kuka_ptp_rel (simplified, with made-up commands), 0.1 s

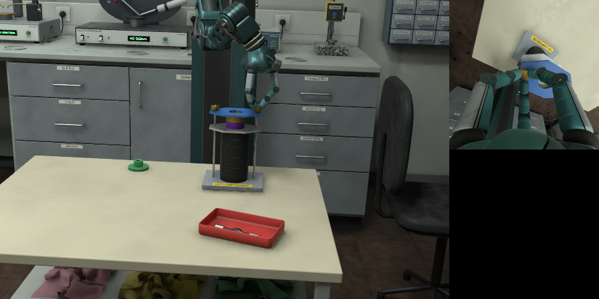R joints -41 36 79 38 -99 118, 410 380 241, 0 0 -100, 42 -91 0, 14, tips 0 -14 152, 14 8 152, -13 8 152. Torso joints 725. Base. Camera 1868 1031 602, -85 -44 -30, -46 89 3

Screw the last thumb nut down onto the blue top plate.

PTP_REL {A1 -1.33, A2 -1.91, A3 3.70, A4 -6.91, A5 4.17, A6 11.80}
